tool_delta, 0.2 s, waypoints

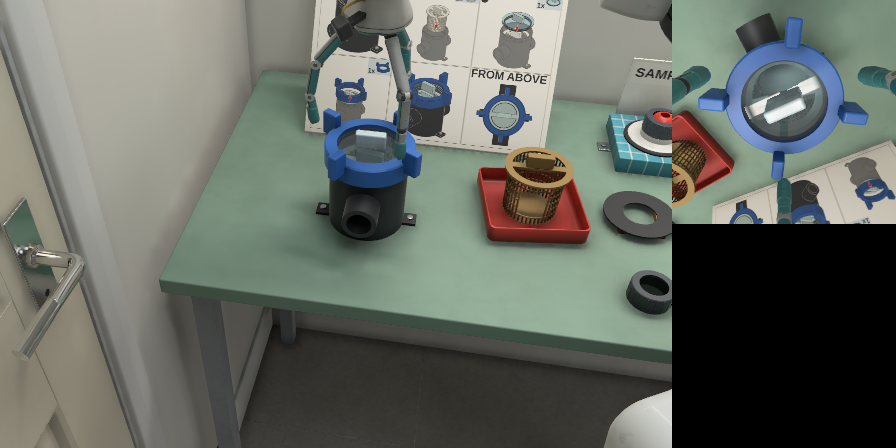R 58 540 819, 0 100 0, -42 0 91, 146, tips 0 -79 200, 68 40 199, -68 40 200. Camera 1518, 1 67 74, 100 -1 0

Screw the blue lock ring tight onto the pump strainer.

R501500514500500481501t500499500i500500500m500500500
